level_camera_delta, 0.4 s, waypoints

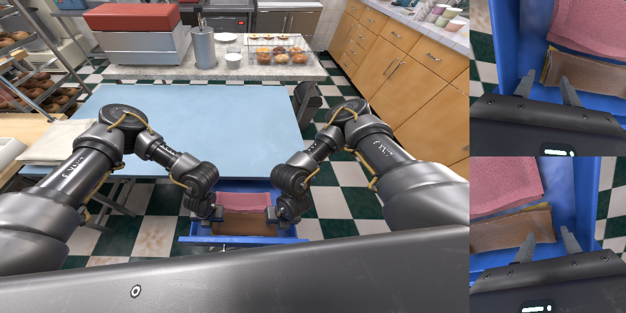R 157 653 147, -6 100 -3, 100 6 -3, 50. L -89 653 153, 5 100 -4, 100 -5 -2, 50. Base. Head -6 54. Camera 1422, 0 81 58, 100 0 0

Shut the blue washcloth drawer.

R472422531505542501500 L464410535503497500500 B500500500 E500500
